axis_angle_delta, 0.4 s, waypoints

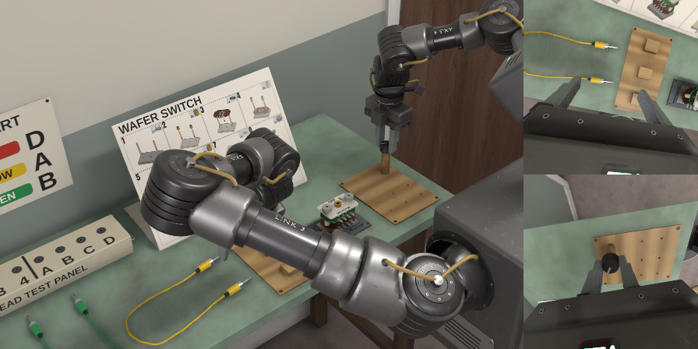R 628 -222 92, 0 0 -100, -100 -9 0, 29. L 520 272 130, 41 1 -91, 3 -100 0, 100. Base. Camera -419 842 1120, 67 -44 -60, -58 -81 -6

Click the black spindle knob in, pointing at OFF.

right position: 0.0 0.0 2.0; gripper: 0.0
left position: 0.0 0.0 0.0
base: 0.0 0.0 0.0
